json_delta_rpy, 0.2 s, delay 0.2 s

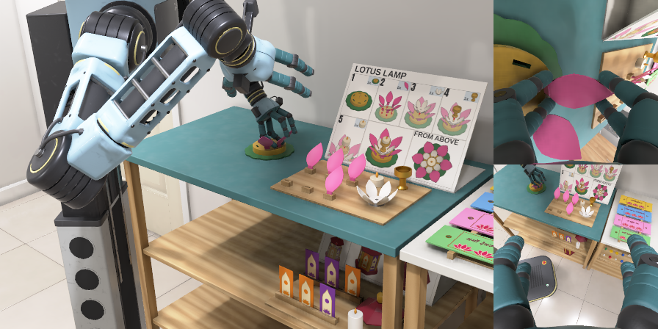R 344 -272 459, 25 78 -57, 96 -27 5, 112, tips 19 -66 131, 19 66 131, -19 66 131, -19 -66 131. L 310 537 59, 55 -39 -74, 61 -42 67, 50, tips 19 33 131, 19 -33 131, -19 -34 131, -19 33 131. Base. Camera 436 -1296 739, -12 91 -38, 99 11 -6

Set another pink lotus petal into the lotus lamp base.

{"left": {"position": {"x": -3.0, "y": 2.4, "z": 3.4}, "grip": 0.47}}
